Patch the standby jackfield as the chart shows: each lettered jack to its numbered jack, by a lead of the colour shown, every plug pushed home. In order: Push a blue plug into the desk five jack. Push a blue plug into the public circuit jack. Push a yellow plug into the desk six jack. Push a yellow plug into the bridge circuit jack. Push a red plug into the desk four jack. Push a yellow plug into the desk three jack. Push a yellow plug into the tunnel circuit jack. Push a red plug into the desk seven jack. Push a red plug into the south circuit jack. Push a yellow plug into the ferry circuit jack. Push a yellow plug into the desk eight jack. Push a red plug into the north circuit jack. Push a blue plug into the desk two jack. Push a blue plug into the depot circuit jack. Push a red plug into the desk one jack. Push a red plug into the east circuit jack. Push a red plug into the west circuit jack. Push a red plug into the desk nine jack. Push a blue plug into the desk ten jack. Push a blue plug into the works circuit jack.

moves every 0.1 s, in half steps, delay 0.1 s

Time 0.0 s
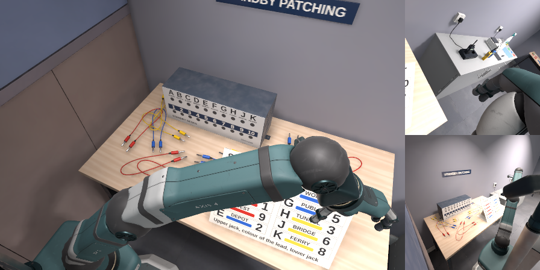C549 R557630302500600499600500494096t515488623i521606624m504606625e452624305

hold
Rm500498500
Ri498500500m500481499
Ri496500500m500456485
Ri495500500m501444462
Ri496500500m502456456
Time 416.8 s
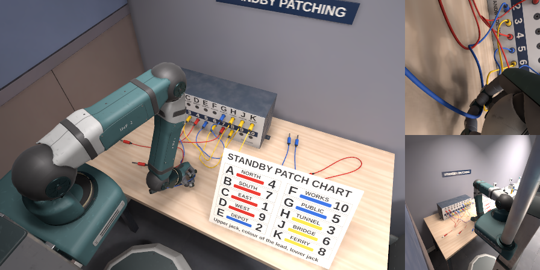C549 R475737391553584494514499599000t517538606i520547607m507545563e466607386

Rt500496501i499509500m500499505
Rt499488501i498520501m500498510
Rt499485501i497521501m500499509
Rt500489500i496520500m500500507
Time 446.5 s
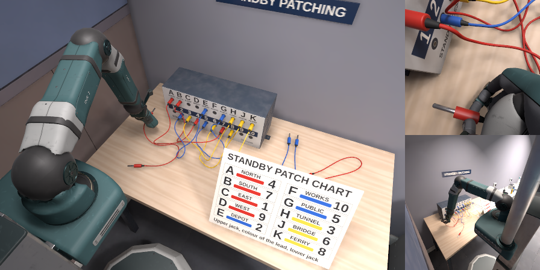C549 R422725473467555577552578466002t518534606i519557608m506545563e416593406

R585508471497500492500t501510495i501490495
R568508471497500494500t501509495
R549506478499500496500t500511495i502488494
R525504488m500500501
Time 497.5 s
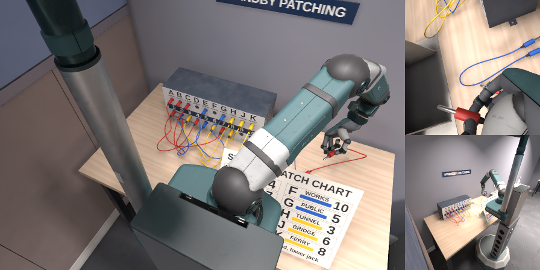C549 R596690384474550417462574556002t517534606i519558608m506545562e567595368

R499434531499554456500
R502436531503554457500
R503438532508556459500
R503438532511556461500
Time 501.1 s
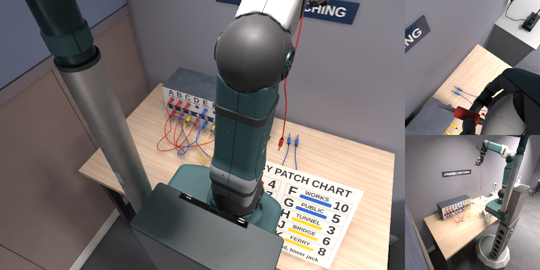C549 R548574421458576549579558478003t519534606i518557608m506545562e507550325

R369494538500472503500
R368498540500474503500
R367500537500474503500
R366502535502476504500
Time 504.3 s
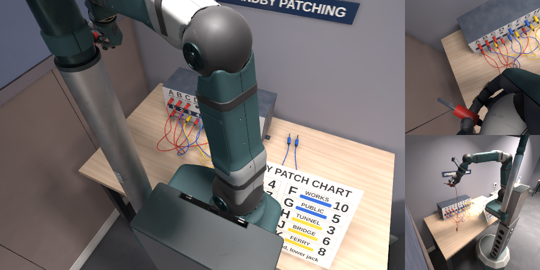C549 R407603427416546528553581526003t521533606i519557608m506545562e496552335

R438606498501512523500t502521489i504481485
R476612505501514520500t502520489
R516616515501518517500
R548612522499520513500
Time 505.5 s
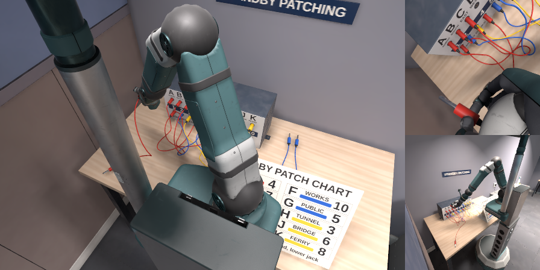C549 R428667441425527560540591509002t522534606i519557608m506545562e485560355

R584578500499518504500t500519490
R579570493499518504500
R577562489500518506500t500516492i504482487
R574560486500518506500t500512495i503486490m500500499
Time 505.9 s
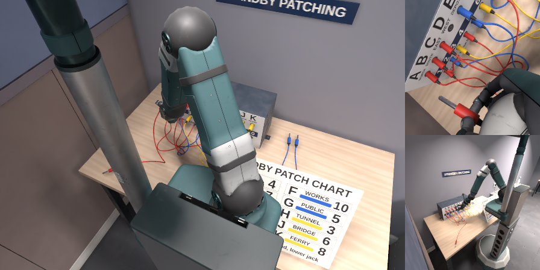C549 R445684441433525570538592504002t521534606i519557608m506545562e484565365

R573558488500520506500t500508497i502489493
R562556500502518507500t499507498i502490494
R550552513503516506500
R537546528503514506500
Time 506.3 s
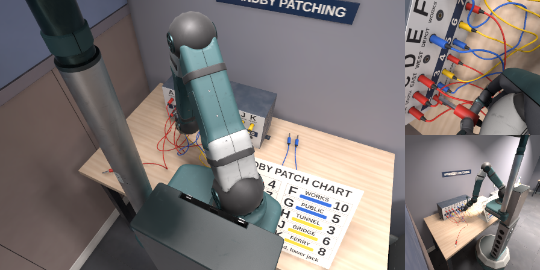C549 R459696440442521579534594500003t521533607i518557608m506545562e484572375

R527540535504512504500t500509496m500500501
R520534537504508504500t500510495i502490493
R517530534503508503500
R512520522t501509496i502490494
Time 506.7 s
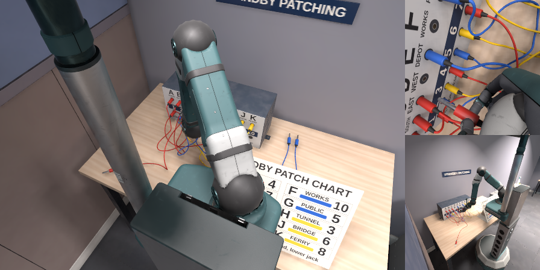C549 R464704447447517583531595500003t520533607i518557608m506545562e485581385

R506508508501502501500
hold
hold
R509500508500500497500
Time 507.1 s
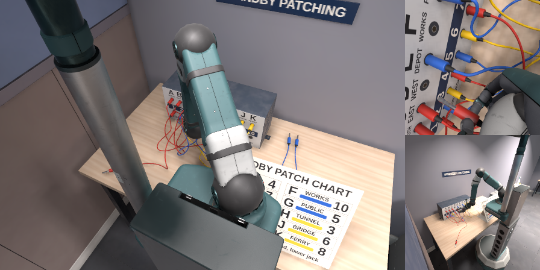C549 R465706449449516584531595501003t520533607i518557608m506545562e485584388

R514500515500500494500
R516500518500500494500
R516502518500500494500
R516502518500500494500t498511494i502490495
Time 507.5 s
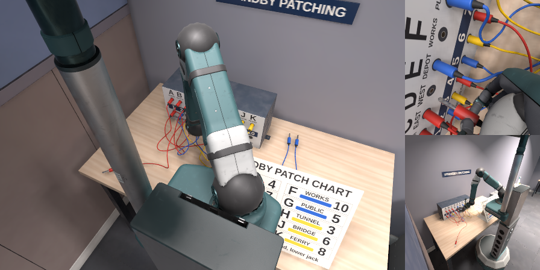C549 R468706452449518584534594500003t520533607i519557608m506545562e486584388

R515502516500500494500
R510500509
R504500504
R505500507500500497500
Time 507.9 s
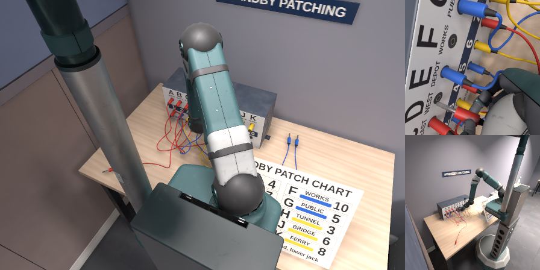C549 R470707455450519584536593500003t518534606i519557608m506545562e488585389

R506500511
R505498512500500497500
R506498511
R505498510499500499500t501512494i502488493
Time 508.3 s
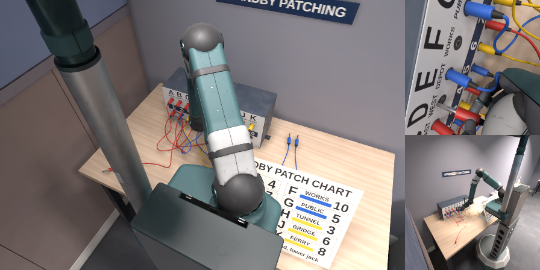C549 R471707456450521584538593500003t517534606i518557608m506545562e489585390

Rt502514493i503486492
Rt503516492i503484490
Rt504518490i504482488
R497498506t505521488i505479486
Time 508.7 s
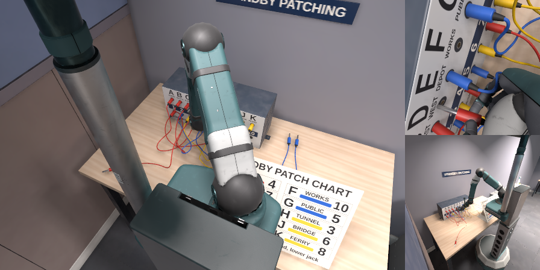C549 R472707456450522584538592499002t516534606i519557608m506545562e489585390

R493498496501500501500t505522487i505478485
R488498486502500504500
Rt504522486
R495500493t503519488i504481487
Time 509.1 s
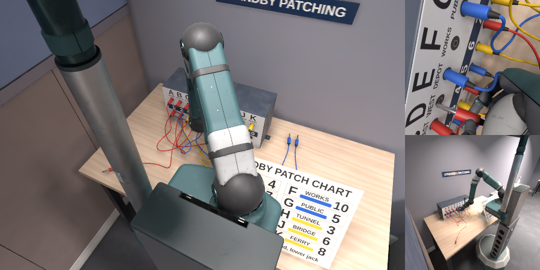C549 R471707455450520584537593500002t517534607i518557608m506545562e489585389

Rt502516492i503485491m500500499
R499500499t502511494i503488493
hold
hold
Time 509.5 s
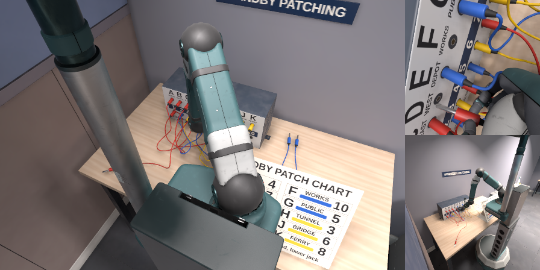C549 R470707455449520584537593500003t517534607i518557608m506545562e488585389

hold
R499498499
hold
hold
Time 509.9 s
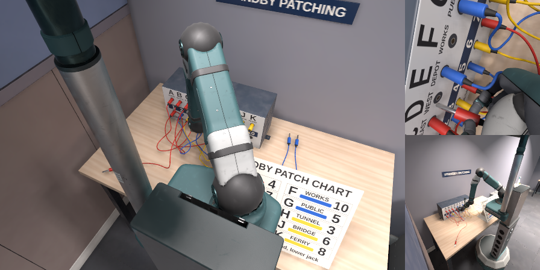C549 R470707454449520584537593500003t517534607i518557608m506545562e488584389

hold
R500500500496500499500
R500500500490502499500
R501500501489502498500
R501500501489502498500
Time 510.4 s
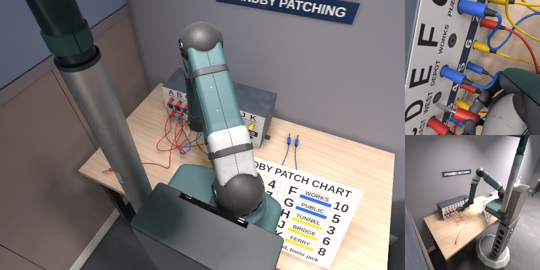C549 R470707454450523583537593497003t517534607i518557608m506545562e488583388

R501498501487502496500
R500498500486502498500
R500500500487502496500
R500500503489502498500
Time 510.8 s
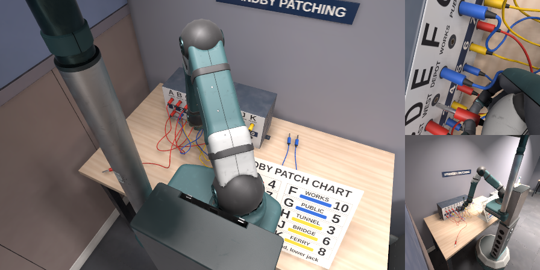C549 R470707454451531582538592487003t517534607i518557608m506545562e489581387

R500498503489502498500
R501498501487502496500
R500498500487502496500
R500500500489502498500
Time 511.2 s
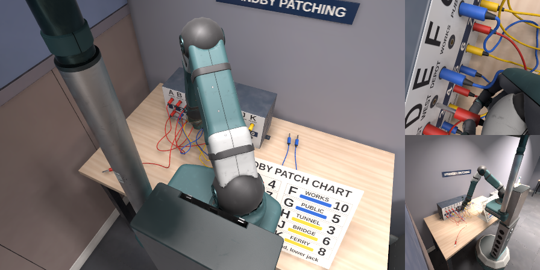C549 R470707455453539579540589479003t517534607i518557608m506545562e489580385

hold
R501500501496500499500
hold
R500498500500500500500
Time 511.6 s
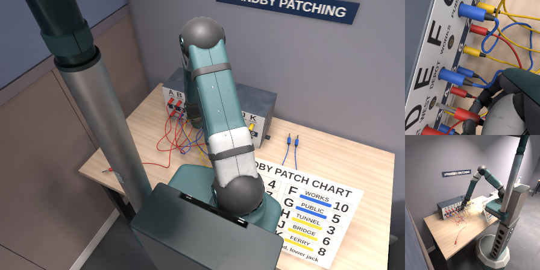C549 R470708455454545577540588473003t517534607i518557608m506545562e489579385

hold
R501500499
R501500501
R503500506
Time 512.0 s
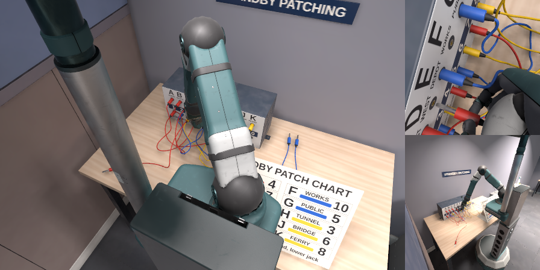C549 R470707455454545577540588473003t517534607i518557608m506545562e489579385

R508498510499500499500
R509498511
R506500511
R503500508
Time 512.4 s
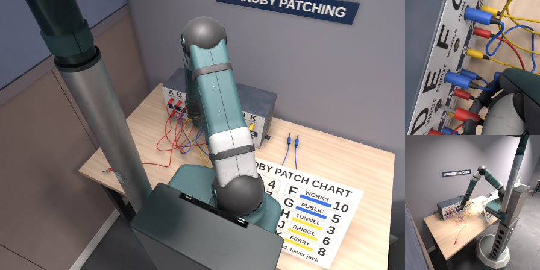C549 R472707456455545577541587473003t517534607i518557608m506545562e490579385

hold
R501500501500498500500
hold
hold
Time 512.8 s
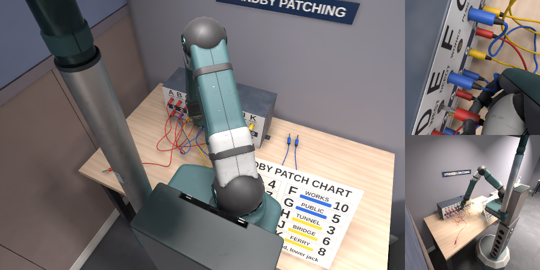C549 R472707457454545577541587473003t517534607i518557608m506545562e490580386

R500500500500500500500
hold
R501500501
hold
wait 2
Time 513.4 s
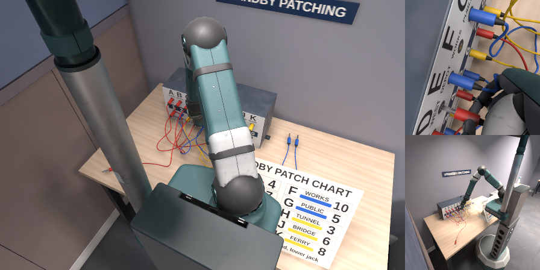C549 R472707457455545577541587473003t517534607i518557608m506545562e490580386

R503500508
R505500518503502500500
R505498521506502503500t502513494m500500501
R504498522506504503500t502515492i503485491
R504498522507504504500t503517491i504483490
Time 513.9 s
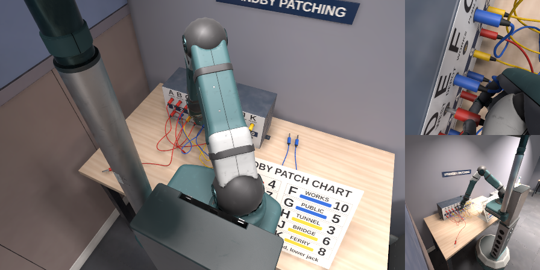C549 R473707460455544578541588474003t517534606i518557608m506545562e491581387

R504498525509504502500t503519489i504481488
R504498531509502502500t504521488i504480486
R504498531504502501500t504523486i505478484
R503496524
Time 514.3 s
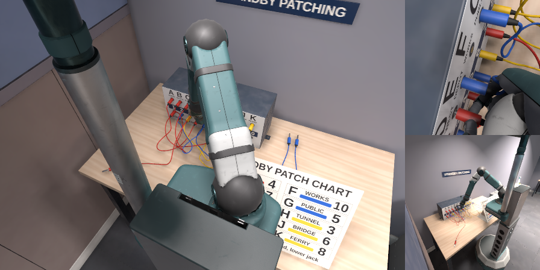C549 R474707462457539581538590477002t516534606i518557608m506545562e491582388

R501498520503500500500
hold
hold
R498498514t506522487
R493498507503498500500t505516492i504485490m500499503
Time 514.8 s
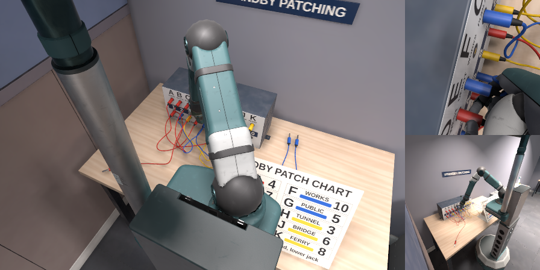C549 R475707463457539582538590477002t514534606i518557609m506545562e492582388

R490498502503496500500t504503498i501499496m500498507
R489498498t502493501i499509499m500499507
R491498498t502492501i499511499
R496498496t501490502i499510500m500500502
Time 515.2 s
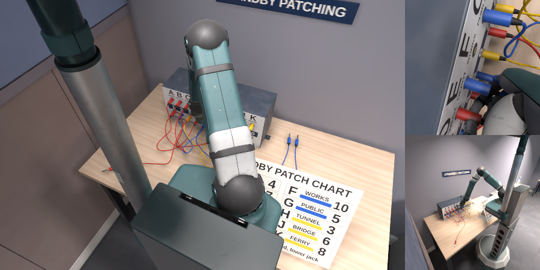C549 R474707463456538582538590478003t517534606i518560607m506543568e491582388

R502492483t500496500i499507500m500500505
R509484465i499504500
R508476443500498500500t500501499
R496472429500494500500
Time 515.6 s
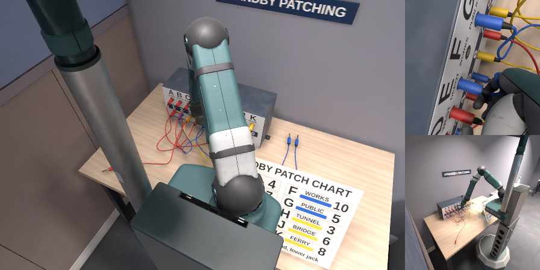C549 R475705459456538582538590479017t517525607i517570607m506543573e492579386

R474476428505484497500i500499500
R451484435510472492500i500497500
R436494448515462489500
R427500459518456486500
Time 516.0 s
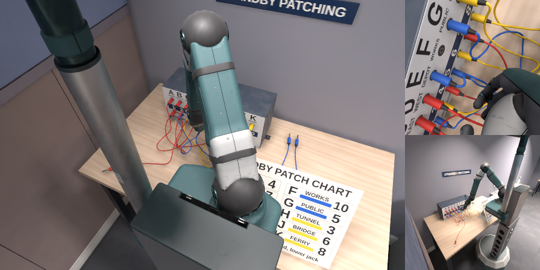C549 R470700444448536577543590487016t517526606i517570607m506544574e490573379

R423502463521454486500i500499500
R424502464521456486500
R435502468519462488500
R449502476517470491500
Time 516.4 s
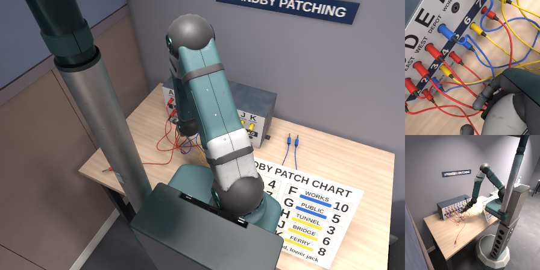C549 R454700436429533562552584515015t517526606i517568607m506544574e482574378

R470500486510484495500
R487500494
hold
hold
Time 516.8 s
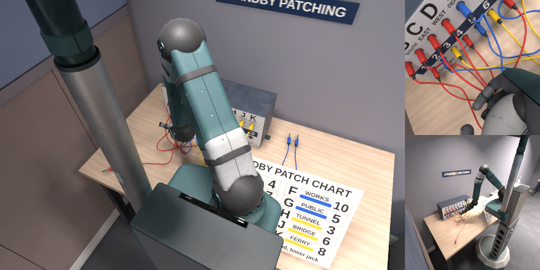C549 R447701432422532554552580528015t517526606i517568607m506544574e479576378

hold
R500500500500500500500
R491504498503494497500
R477510496507486493500
R457520494512474487500
